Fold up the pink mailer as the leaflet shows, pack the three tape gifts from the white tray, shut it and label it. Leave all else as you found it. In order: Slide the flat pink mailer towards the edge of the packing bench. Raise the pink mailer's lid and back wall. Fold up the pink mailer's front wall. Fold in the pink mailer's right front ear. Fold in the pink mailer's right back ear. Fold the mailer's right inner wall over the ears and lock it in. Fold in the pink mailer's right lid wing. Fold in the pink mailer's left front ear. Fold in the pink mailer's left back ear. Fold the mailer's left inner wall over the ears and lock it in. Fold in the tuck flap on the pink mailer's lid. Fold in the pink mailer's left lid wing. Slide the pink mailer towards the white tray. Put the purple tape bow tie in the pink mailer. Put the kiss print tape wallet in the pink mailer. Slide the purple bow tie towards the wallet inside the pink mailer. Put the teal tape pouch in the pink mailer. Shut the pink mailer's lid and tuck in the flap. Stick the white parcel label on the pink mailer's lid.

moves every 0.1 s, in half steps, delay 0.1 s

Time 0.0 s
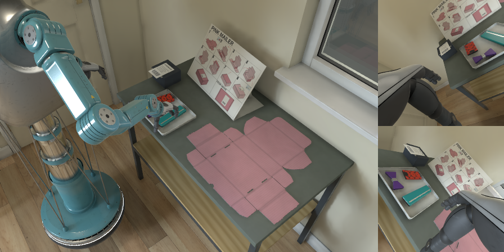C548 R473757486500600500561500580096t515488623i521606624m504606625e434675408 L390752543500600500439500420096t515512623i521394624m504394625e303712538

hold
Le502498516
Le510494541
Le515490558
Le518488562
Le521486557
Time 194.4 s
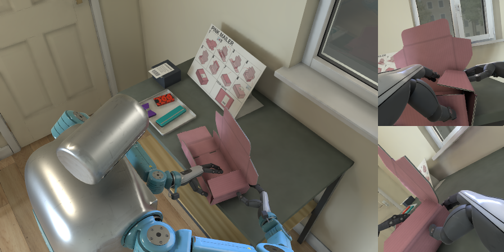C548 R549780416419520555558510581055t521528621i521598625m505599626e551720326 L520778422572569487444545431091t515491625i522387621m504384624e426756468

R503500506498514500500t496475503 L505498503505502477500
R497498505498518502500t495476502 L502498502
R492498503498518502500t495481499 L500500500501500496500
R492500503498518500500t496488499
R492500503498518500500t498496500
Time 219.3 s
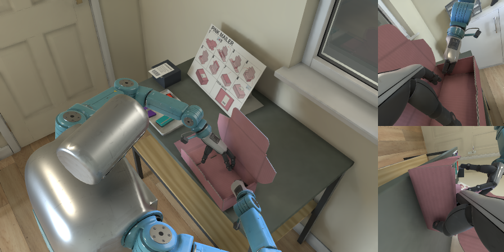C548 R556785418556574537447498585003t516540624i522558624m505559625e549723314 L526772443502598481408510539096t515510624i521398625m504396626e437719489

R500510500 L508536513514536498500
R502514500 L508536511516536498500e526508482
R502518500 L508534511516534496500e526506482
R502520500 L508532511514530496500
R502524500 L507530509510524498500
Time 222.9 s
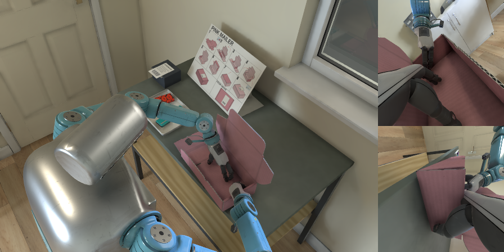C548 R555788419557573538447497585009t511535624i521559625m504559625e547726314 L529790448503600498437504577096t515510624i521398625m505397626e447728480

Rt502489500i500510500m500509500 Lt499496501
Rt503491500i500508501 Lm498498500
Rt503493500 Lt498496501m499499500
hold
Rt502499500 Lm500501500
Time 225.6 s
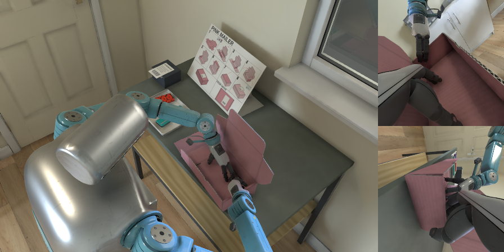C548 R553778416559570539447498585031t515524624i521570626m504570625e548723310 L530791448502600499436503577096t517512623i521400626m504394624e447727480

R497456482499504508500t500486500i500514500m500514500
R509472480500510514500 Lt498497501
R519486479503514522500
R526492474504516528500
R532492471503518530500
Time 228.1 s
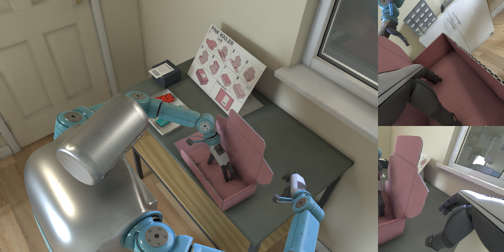C548 R582761408473589537547478586065t515507624i521587626m504587625e551709310 L530791448502600499436503577096t516512623i521400626m504394624e447728480

R517498542502520528500
R499502547502518528500
R488502550504518526500
R482504551504516526500
R483504545503514522500
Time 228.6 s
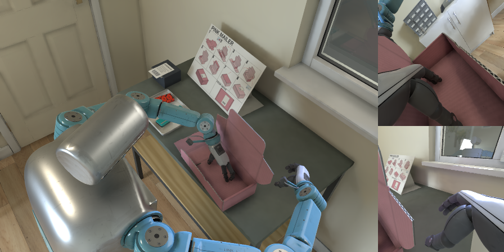C548 R585759421457577547567492574065t515507624i521587626m504587625e553711321 L530791448502600499436503577096t516512623i521400626m504394624e447728480

R487506534501512518500
R493502519
R499502508500502502500
hold
hold
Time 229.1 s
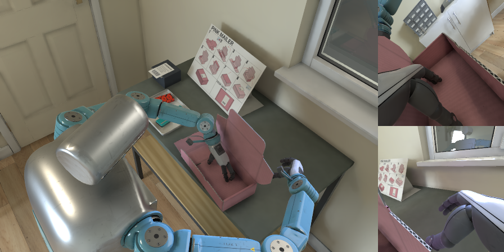C548 R582759429452570552573500568065t515507624i521587626m504587625e553711326 L530791448502600499436503577096t516512623i521400626m504394624e447728480

R489502481502502502500t500504500i500498500m500497500e500488474
R476500461503504504500t500506500i500496500m500495500
R465500455505506503500
R458502464505506503500t500505500i500496500m500495500
R452502477505506503500t500504500i500496500m500495500
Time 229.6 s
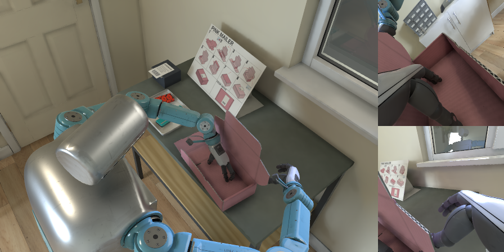C548 R576759422452568556576499565055t515513624i521583626m504582625e553708317 L530791448502600498436503577096t516512623i521400626m504394624e447727480

R450502490505506503500t500504500i500495500m500495500
R450502504505508505500t501503500i500495500m500495500
R451502514505508507500t502502500i500495499m500495500
R458502519505510507500t502502501i500494500m500495500e505412556
R467504523505512507500t504501501i500495500m500495500e503434560
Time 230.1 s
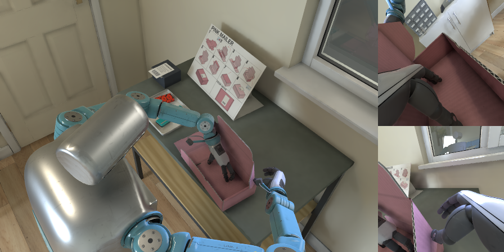C548 R563759420454563562580500560037t511524623i521576625m504575625e553696314 L530791448502600498436503577096t517512623i521400626m504395624e447728480

R478502526505512505500t504500501i500496500m500495500e501464548
R488502524503508504500t504501501i500495500m500495500e501484532
R494496525502504502500t503503501i500495500m500495500e500490526 Lt499493502i500499500m500503502
R495502523501502504500i500495500m500495500e501502522 Li499500500
R500502524501502504500t503499500i500495500m500495500e502508514 Lt499492502i500501500m500504501
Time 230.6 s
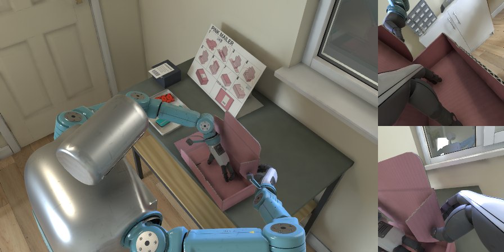C548 R559758425456559568584501554026t512527624i521569625m504567625e553687324 L530791448502600499436503577096t516512623i521399626m504394624e447728480

R499502522500502502500i500495500m500495500e502508512 Lt499491502
R503502520500502502500i500495500m500495500
R505500517500502502500i500495500m500495500 Lt499492502
R504502514500502502500i500495500m500501500 Lt499493502
R506502513502502502500i500495500m500502500 Lt499495501i500499500m500503501
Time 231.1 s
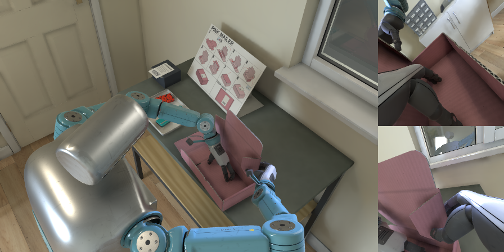C548 R558758429456557569585503552022t513525624i521562625m504561625e554688327 L530791448502600499436502577096t516512623i521399626m504394624e447727480

R506502511i500494500
R507502509i500494500 Lt499496501
Rt502505500i500497499m500498500 Lt499496501
R503502506500502502500t502513497i500495497m500496498 Lt499497501i500499499
Rt503520495i500492496m500494498
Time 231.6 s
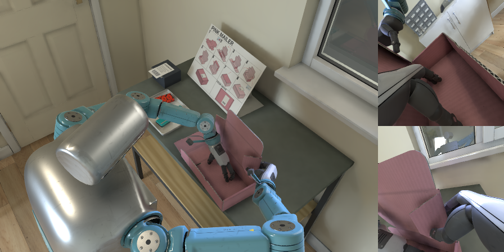C548 R559758430456556570586503552019t514525624i521556626m504562625e554689327 L530791448502600499436502577096t517512623i521399626m504394624e447727480

R503500504500500500500t502519495i500491496m500495498 Lm500502501
R505500503t501512497i499491497 Li500497499
Rt500501500i499494498m500499500
Rt499499501i499495499m500500501
hold
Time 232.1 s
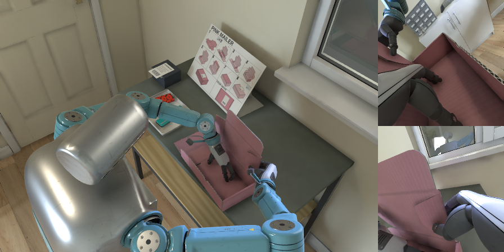C548 R559759431456556570586503551004t515535622i521553624m504556623e554689328 L530791448502600499436503577096t517512623i521400626m504394624e447727480

Rt500502500i500495499m500499501
R502500502t500505499m500498500
hold
Ri500494499m500498500
Rt500505499i500494498
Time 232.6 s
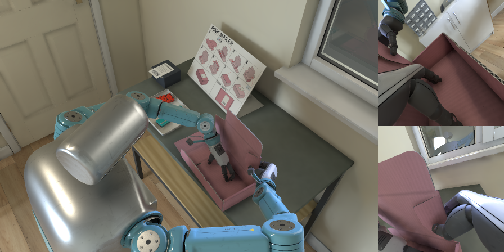C548 R560758431456556570586503551005t514534623i521552625m504555624e554689328 L530791448502600499436503577096t517512623i521400626m504394624e447727480

hold
Rt500506499i500494498m500498500 L494522503
Rt500507498 L494518503
L494514503
Rt500508498i499493498 L496510503
Rt500510497i499492497m500498499 L496506503
Rt500512496i499491496 L496506501
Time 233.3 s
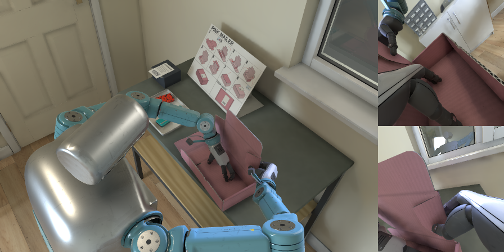C548 R560758431456556570586503551004t514533624i522551626m504553625e554689327 L530790448502600499436502577096t516512623i521399626m504394624e447727480

R498500500500498500500 L494506499500498502500
R496500503500494500500t501514496i498490496m501497499 L491506497500496502500
R496500503500494500500t501515495i498489495m501496498 L489506496500494502500
R496500503500492500500t501517495i498487495 L489506494500492502500
R495502505500492500500t501515495i499488495 L487506494500492502500
